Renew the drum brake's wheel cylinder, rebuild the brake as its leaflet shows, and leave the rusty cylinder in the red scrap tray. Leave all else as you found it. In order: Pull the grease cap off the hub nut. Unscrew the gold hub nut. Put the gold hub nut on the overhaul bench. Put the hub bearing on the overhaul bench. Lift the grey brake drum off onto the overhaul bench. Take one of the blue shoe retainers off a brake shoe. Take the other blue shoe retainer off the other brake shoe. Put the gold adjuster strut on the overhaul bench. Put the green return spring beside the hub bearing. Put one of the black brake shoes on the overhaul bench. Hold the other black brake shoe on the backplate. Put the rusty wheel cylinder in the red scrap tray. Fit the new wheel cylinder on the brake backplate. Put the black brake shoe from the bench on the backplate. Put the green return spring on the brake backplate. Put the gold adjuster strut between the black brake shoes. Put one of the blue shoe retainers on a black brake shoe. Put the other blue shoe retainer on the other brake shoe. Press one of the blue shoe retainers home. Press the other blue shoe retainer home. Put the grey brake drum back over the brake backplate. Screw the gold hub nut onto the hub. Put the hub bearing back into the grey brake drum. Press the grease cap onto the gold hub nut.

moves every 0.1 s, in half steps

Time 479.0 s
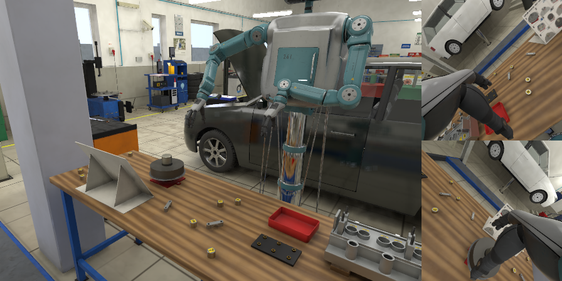C518 R483595605500600500439500421096t515488623i521606624m504606625e512502680 L570590552500600500561500579096t515512623i521394624m504394625e650547536

hold
B500498500
B500492500
B500485500
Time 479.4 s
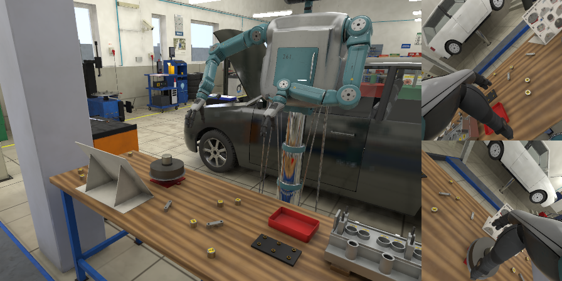C518 R482595606500600500439500421096t515488623i521606624m504606625e511502680 L569590553500600500561500579096t515512623i521394624m504394625e649547537

B500477500
B500470499
B499463499
B499457499
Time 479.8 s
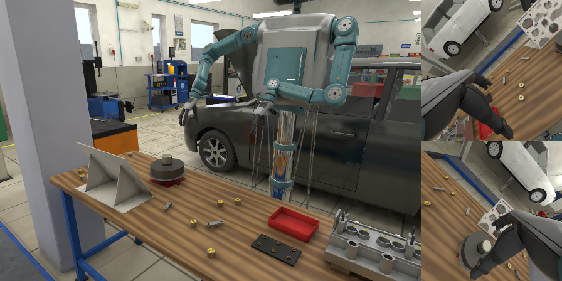C518 R470595615500600500439500421096t515488623i521606624m504606625e501502689 L557590562500600500561500579096t515512623i521394624m504394625e639547545

B500452499
B500447499
B500442499
B499438499
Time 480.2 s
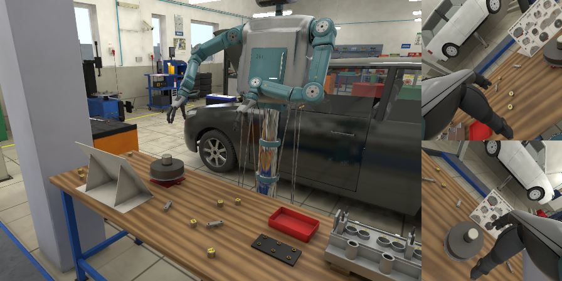C518 R450595631500600500439500421096t515488623i521606624m504606625e483502704 L538590578500600500562500579096t515512623i521394624m504394625e620547560

B499435499
B500433499
B500432499
B499431499
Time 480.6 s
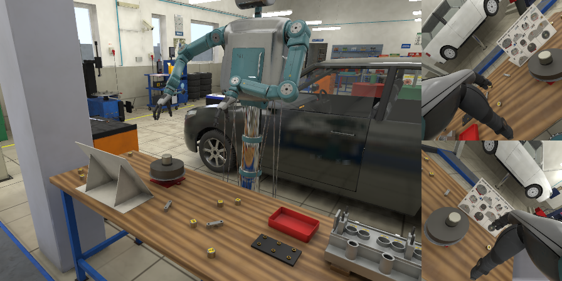C518 R426595650500600500438500421096t515488623i521606624m504606625e459502723 L513590597500600500562500579096t515512623i521394624m504394625e596547578

B499431499
B500432499
B500434499
B499436499
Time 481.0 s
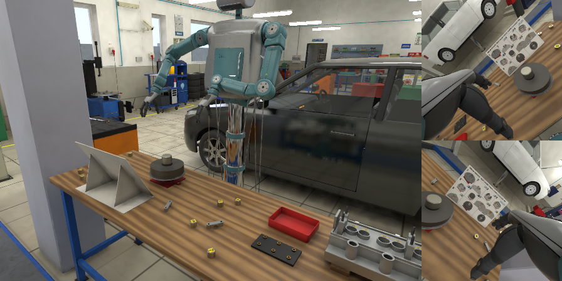C518 R402595670500600500438500421096t515488623i521606624m504606625e435502742 L489590616500600500562500578096t515512623i521394624m504394625e572547597

B499440499
B499444499
B500449499
B500454499
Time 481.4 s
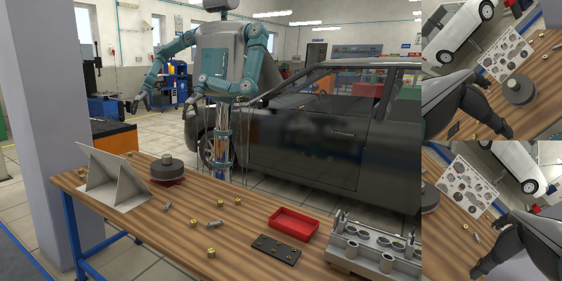C518 R383595686500600500438500422096t515488623i521606624m504606625e416502759 L470590632500600500562500578096t515512623i521394624m504394625e552547613

B500460499
B500466499
B500473500
B499480500
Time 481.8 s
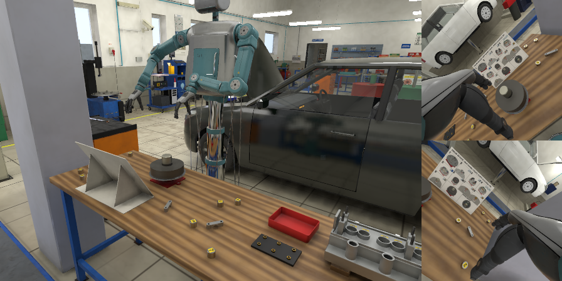C518 R372595695500600500438500422096t515488623i521606624m504606625e404502769 L459590641500600500562500578096t515512623i521394624m504394625e539547623

B499488500
B500495500
hold
hold
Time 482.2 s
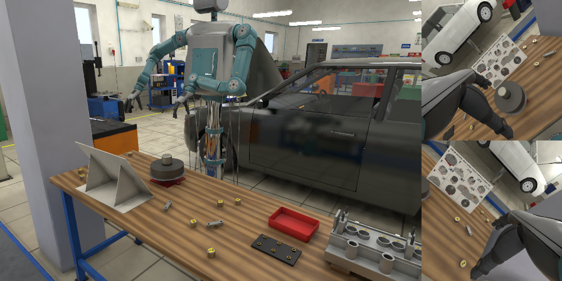C518 R371595696500600500438500422096t515488623i521606624m504606625e401502771 L457590642500600500562500578096t515512623i521394624m504394625e537547625

hold
hold
hold
hold
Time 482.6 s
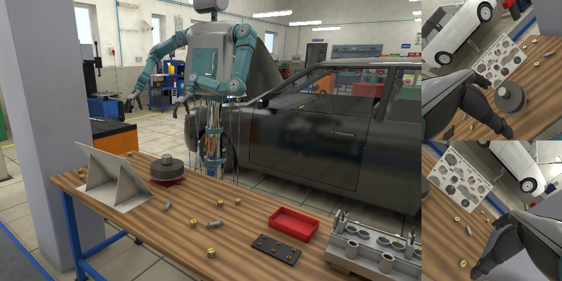C518 R371595697500600500438500422096t515488623i521606624m504606625e401502771 L457590642500600500562500578096t515512623i521394624m504394625e537547625

hold
hold
hold
Li501500500m501500500
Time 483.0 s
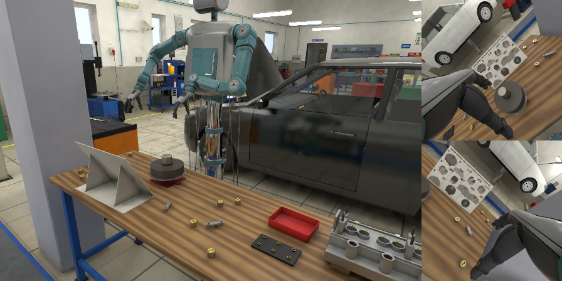C518 R371595696500600500438500422096t515488623i521606624m504606625e401502771 L457590642500600500562500578096t515512623i521394624m504394625e537547625

Li502500500
Lm502500500
hold
hold
Li501500500
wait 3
Ri501500500m501500500
Ri502500500
Rm502500500
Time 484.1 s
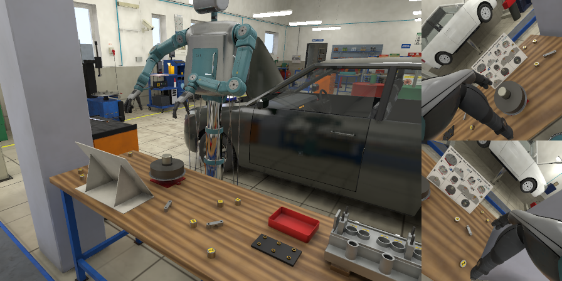C518 R371595696500600500438500422096t515488623i523605624m505606625e401502771 L457590642500600500562500578096t515512623i524395624m506394625e537547625

hold
hold
Ri501500500
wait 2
L502500494
L507500478502500496500
L514498455506500492500e521496481
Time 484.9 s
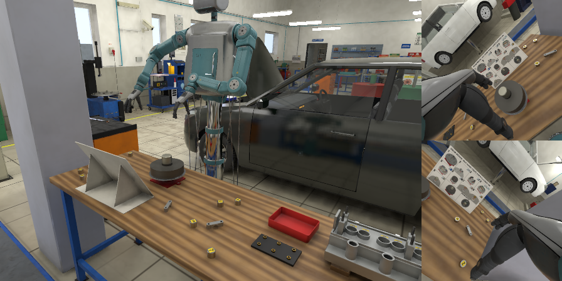C518 R371595697500600500438500422096t515488623i524605624m506606625e401502771 L458590640501600500562499578096t515512623i524395624m506394625e538547624

L523494431511502488500e535494472
L532486409513504489500e546490462
L539472392512504493500e554484454
L546458380510506496500e562478451
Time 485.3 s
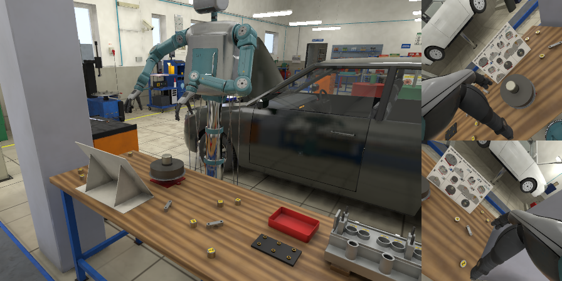C518 R371595696500600500438500422096t515488623i524605624m506606625e401502771 L465587622509599509564488576096t515512623i524395624m506394625e547545616

L550442374506510500500e566472451
L552426374502514504500e568466453
L554412382498516508500e566462455
L551408394494518510500e562460461
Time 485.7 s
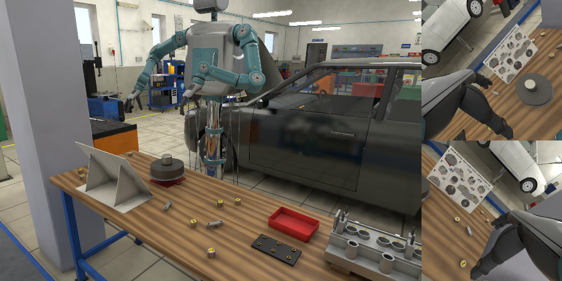C518 R371595696500600500438500422096t515488623i524605624m506606625e401502771 L475572596507599510571488569096t515512623i524395624m506394625e561538606

L546410412490516510500e554462468
L539418432488514509500e545464476
L530434453488512507500e535472484
L519456471492508504500e521482489
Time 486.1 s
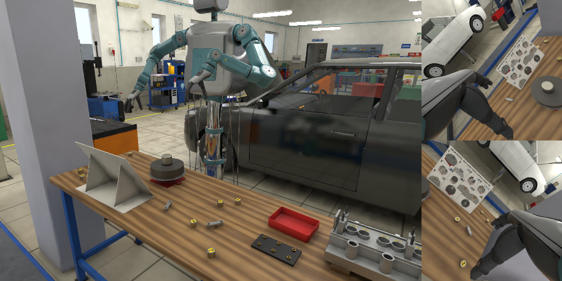C518 R371595696500600500438500422096t515488623i524605624m506606625e401502771 L484554580500600502579499561096t515512623i524395624m506394625e571530601

L509480486496504500500
hold
hold
R502498498i500498501 Li500502501
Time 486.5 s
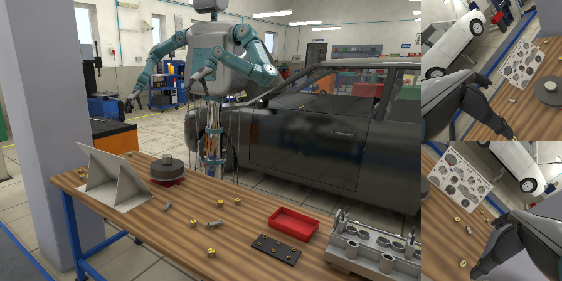C518 R371595696500600500438500422096t515488623i524605624m506606625e401502771 L485552579500600500580500560096t515512623i524395624m506394625e572529600

R513492485500496500500t500505501i500492501m500494500 Lt500495501i500509501m500506500
R524484467500494500500t500510501m500489500 Lt500489501i500515501m500512500
R536474448500490500500t500508501 Lt500488501m500512500
R547466434500488500500t500506500i500497500m500495500 Lt500487500i500510499m500512500
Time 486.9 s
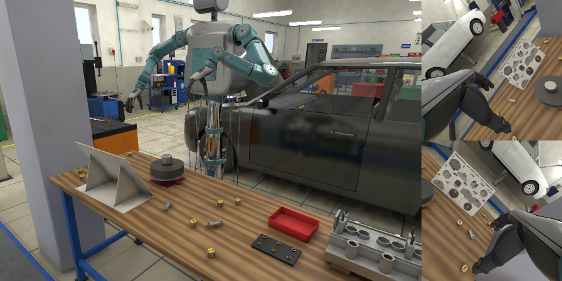C518 R375592690500600500441500419086t515496624i524597625m506597625e401504769 L485552579500600500580500560081t515503624i524408626m506404625e572529600

R554462426500486500500t500505501i500497500m500498500 Lt500488500i500511500m500512500
R558460423500486500500t500516501i499491501m500493500 Lt500488500i500512500m500512500
R558460421500486500500t499500500i500499500m500499500 Lt500487500i500506500m500512500
R558460419500484500500t500497499 Lt500496500i500505500m500505500
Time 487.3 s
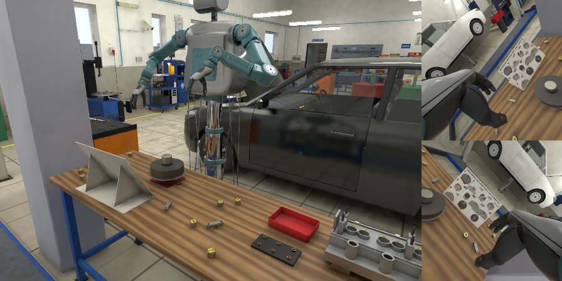C518 R387583674500600500450500414070t515506625i523591626m506592625e401511764 L485552579500600500580500560054t515489624i524420625m506418625e572529600

R558460419500484500500t500492499 Lt500497500i500503500m500505500
R558460421500486498500 Lt500497500m500503500
R558460421500486498500i500501500
R558458421498484500500 Lt500488498i499506499m500506498
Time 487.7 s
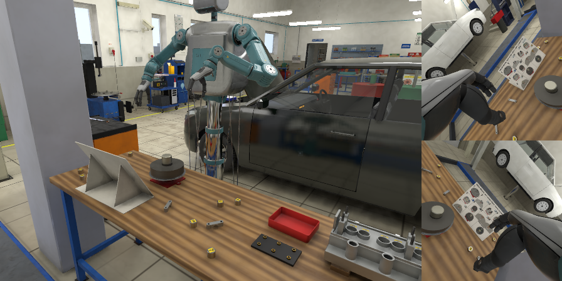C518 R400575656500600501460501409081t515499624i524595626m506595625e401521751 L485552579500600500580500560046t515484624i524423625m506423625e572529600

R558458421498484500500 Lt500499500i500501500m500501500
R558460421500486500500
R558460421500486500500
R558460421500484500500
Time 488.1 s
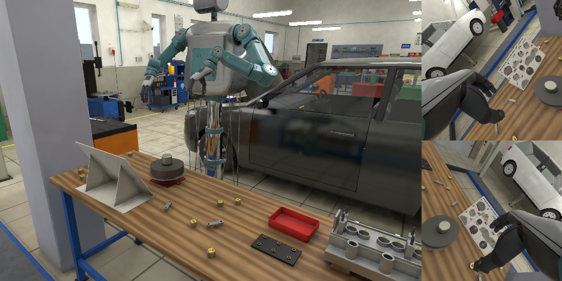C518 R412566639500600500470500405082t515499624i524595626m506595625e402529733 L485552579500600500580500560043t515482624i524425625m506424625e572529600

R558460421500484500500e506508404 Li500499500
R558460421500486500500
R556460423500486500500
R554462426498486500500
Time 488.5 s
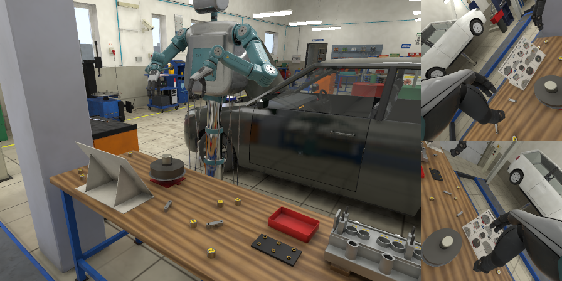C518 R424558622500600501481501402082t515499624i524595626m506595625e405530712 L485552579501600500580500560044t515483624i524424625m506424625e572529600

R545468438498488500500
R534476452500490500500
R524482467500494500500
R517488477498496498500
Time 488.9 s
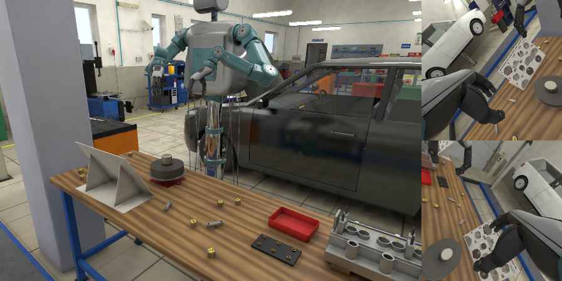C518 R432552611500600501488501401082t515499624i524595626m506595625e408528699 L485552579500600500580500560044t515483624i524424625m506424625e572529600

R509494488
hold
hold
R500500500
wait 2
R500502500 L502502500
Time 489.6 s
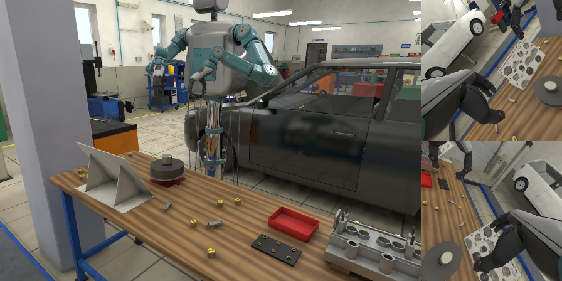C518 R433551610500600500489500401082t515499624i524595626m506595625e409528697 L485552579500600500580500560044t515483624i524424625m506424625e572529600

R500508500e502508498 L500508500e502508502
R500516500e504520498 L500516500e500518502
R500524500e504530498 L500524500e500528500
R500532500e504536498 L500532500e500534500
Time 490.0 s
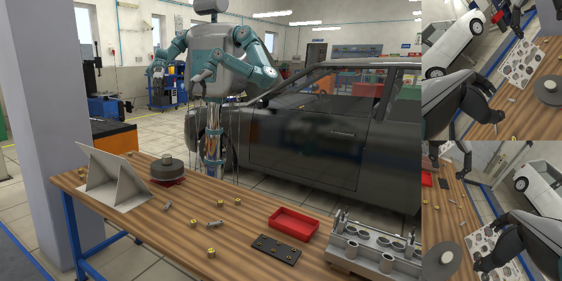C518 R433554610500600500489500401082t515499624i524595626m506595625e409532697 L485555579500600500580500560044t515483624i524424625m506424625e572533600

R500540500e504542500 L500538500e502540500
R500546500e506548500 L500546500e502544502
R500554500e508550502 L500554500e504546504
R500548500e506546500 L500548500e502544504
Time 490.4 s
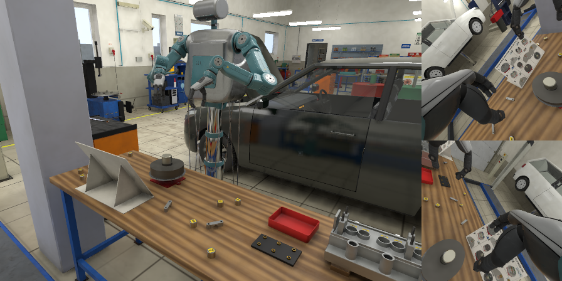C518 R433565610501600500489500401082t515499624i524595626m506595625e411542697 L485565579500600500580500560044t515483624i524424625m506424625e573542601

R500540500e502542500 L500540500e500542502
R500538500e502542498 L500538500e500540500
R500542500e502544498 L500542500e502540500
R500542500e502544498 L500544500e502542500
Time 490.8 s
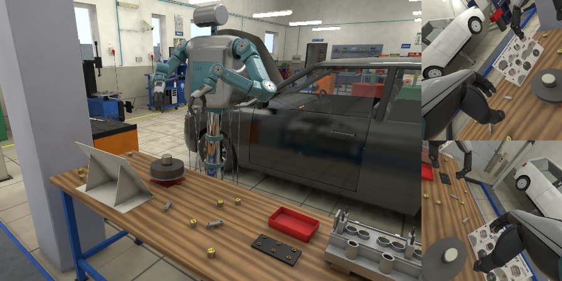C518 R433573610500600500489500401082t515499624i524595626m506595625e411551698 L485574579500600500580500560044t515483624i524424625m506424625e573550601

R500540500e502544498 L500540500e500542500
R500542500e502544498 L500540500e500542500
R500542500e502544498 L498540500e500542500
R500542500e502544498 L500544500e500542500
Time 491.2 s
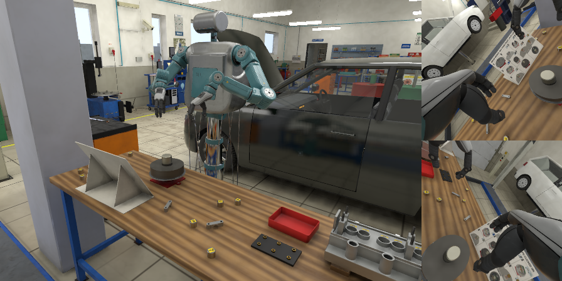C518 R433583610500600500489500401082t515499624i524595626m506595625e412561697 L485583579500600500580500560044t515483624i524424625m506424625e572560601

R500540500e502544498 L500542500e500542500
R500540500e502544498 L500540500e500542500
R500540500e500542498 L500538500e500542500
R500544500e500544498 L500542500e502542500
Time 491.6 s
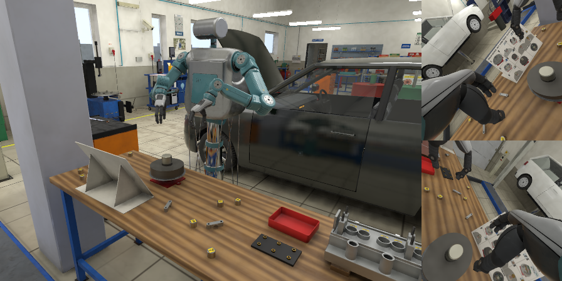C518 R433591610501600500489500401082t515499624i524595626m506595625e412570697 L485592579500600500580500560044t515483624i524424625m506424625e572569601

R500542500e500544498 L500542502e500542498
R500542500e502546498 L500544500e500542500
R500540500e502544498 L500540500e500542500
R500542502e502544498 L500542500e500542500
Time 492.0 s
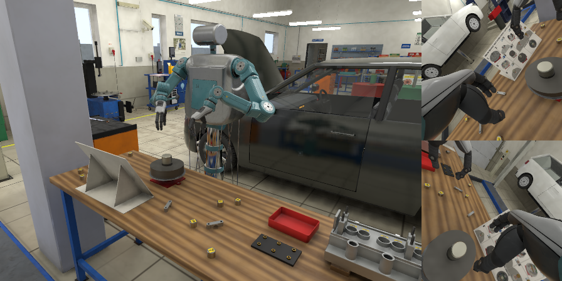C518 R433600610500600500489500401082t515499624i524595626m506595625e412580697 L485601579500600500580500560044t515483624i524424625m506424625e572578601

R500542500e500544498 L500542500e500542498
R500542500e500544496 L500542500e500542498
R500540500e500544496 L500540500e500542498
R500542500e500544496 L500540498e500542498
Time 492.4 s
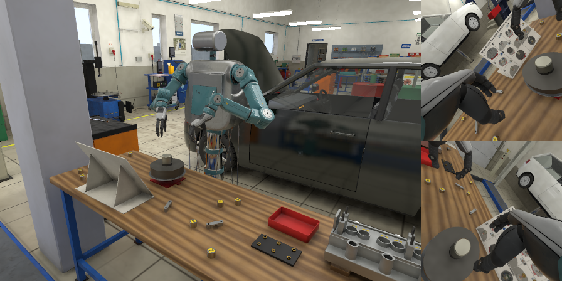C518 R433609610500600500489500401082t515499624i524595626m506595625e412589697 L485610579500600500580500560044t515483624i524424625m506424625e572587600

R500542500e500546496 L500542500e500542498
R500542500e502546496 L500542500e500544498
R500540500e502546496 L500540500e500544498
R500540500e500546496 L500540500e500542498
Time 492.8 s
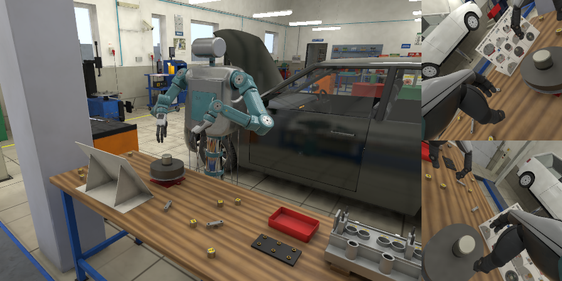C518 R433618610500600500489500401082t515499624i524595626m506595625e412599696 L485619579500600500580500560044t515483624i524424625m506424625e572596600

R500536500e500544494 L500538500e500542496
R500530500e500544492 L500530500e498540494
R500522500e500534492 L500522500e498532494
R500514500e502520496 L500514500e498518498
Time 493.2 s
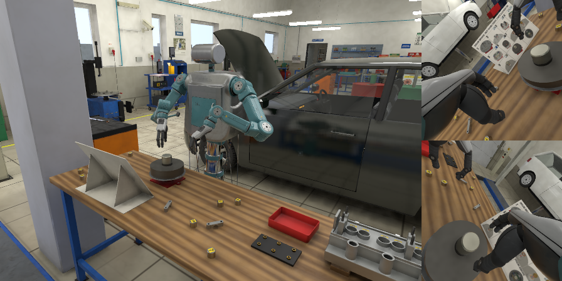C518 R433625610500600500489500401082t515499624i524595626m506595625e412608695 L485625579500600500580500560044t515483624i524424625m506424625e572604599

Re502508498 Le500506500
hold
hold
hold
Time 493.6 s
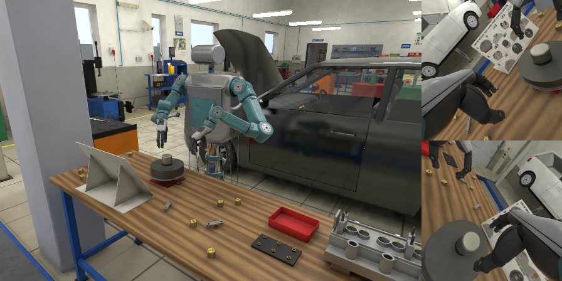C518 R433625610500600500489500401082t515499624i524595626m506595625e413609695 L485626579500600500580500560044t515483624i524424625m506424625e572605599

R504514496500502500500
R508528490500506500500
R515542487502510500500
R517554487502512502500
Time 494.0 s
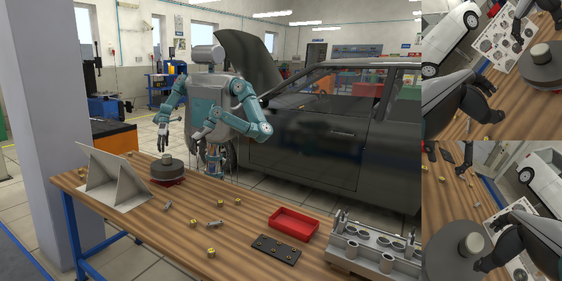C518 R435632608500600501484501401082t515499624i524595626m506595625e415611695 L485626579500600500580500560044t515483624i524424625m506424625e572605599

R517562487500512502500
R513562489500510500500t500503500i500498500m500497500
R508550492500506500500t500505500i500496500m500495500
R502538496t500505500
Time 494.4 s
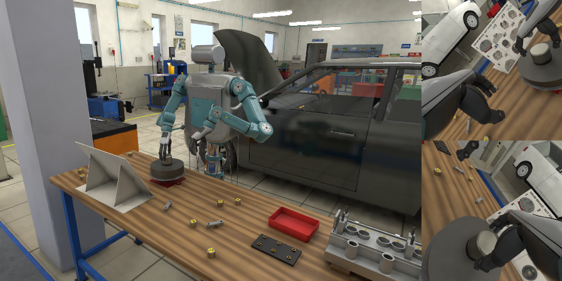C518 R438644605500600501478501402075t515502624i524593626m506591625e421614695 L485626579500600500580500560044t515483624i524424625m506424625e572605599

R500524500t500505500i500496500m500495500
R500514500t500505500i500496500m500495500
R500508500t500505500i500496500m500495500
Rt500505500i500496500m500495500
